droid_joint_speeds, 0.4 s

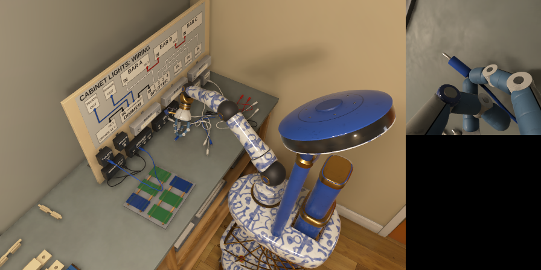R joints 14 54 -7 59 36 87 53, 615 -33 46, -10 56 -82, 15 -81 -57, 12, tips 0 28 100, 6 0 142, -7 0 142. Torso joints 477. Base. Camera -136 831 1360, 37 -54 -76, -83 -56 0

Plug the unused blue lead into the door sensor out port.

[-0.03, -0.03, 0.01, 0.03, -0.01, 0.00, 0.00, 0.91, 0.000, 0.000, 0.000, 0.000, 0.000, 0.000, 0.000, 0.000, 0.000, 0.000, 0.000, 0.000, 0.000]
